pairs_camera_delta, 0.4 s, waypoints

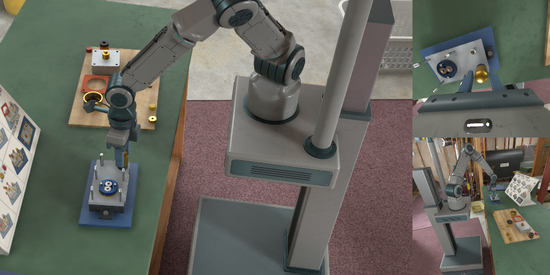R -220 50 1678, -8 73 68, 22 -65 73, 36. Base. Camera 1286, 8 -73 -68

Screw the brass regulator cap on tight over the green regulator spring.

position x=+0 y=+0 z=+0 rotation rx=+3.6 ry=-36.8 rz=-34.0 | base forward=+0 left=+0 turn_left=+0.0
